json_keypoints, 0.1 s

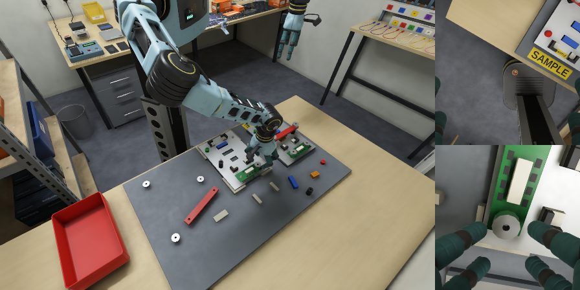R 480 -213 72, 2 8 -100, -97 26 1, 34, tips 18 -25 131, 19 25 131, -19 24 131, -19 -24 131. L 436 183 315, 0 0 -100, 0 -100 0, 112, tips 19 66 131, 19 -66 131, -19 -66 131, -19 66 131. Base. Camera 550 -733 716, -29 60 -75, 91 42 -1
{"right": {"points": [478.5, -223.4, 191.3, 506.4, -220.4, 71.6, 454.4, -206.4, 71.9], "thumb": [18.3, -25.1, 130.5], "index": [18.6, 24.9, 130.5], "middle": [-18.6, 24.3, 131.0], "ring": [-18.6, -24.1, 130.8]}, "left": {"points": [436.6, 183.1, 434.7, 436.3, 117.3, 314.7, 436.2, 249.0, 314.6], "thumb": [18.6, 66.1, 131.0], "index": [18.6, -66.2, 131.0], "middle": [-18.6, -66.2, 131.0], "ring": [-18.6, 66.2, 131.0]}, "base": [0.0, 0.0, 0.000]}

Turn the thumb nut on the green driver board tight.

{"right": {"points": [466.5, -254.9, 209.7, 494.7, -258.9, 89.9, 446.3, -232.6, 90.3], "thumb": [18.1, -25.5, 130.5], "index": [18.6, 25.5, 130.2], "middle": [-18.6, 25.6, 131.0], "ring": [-18.6, -25.4, 130.8]}, "left": {"points": [436.3, 183.0, 434.8, 436.0, 117.1, 314.8, 435.9, 248.8, 314.9]}}
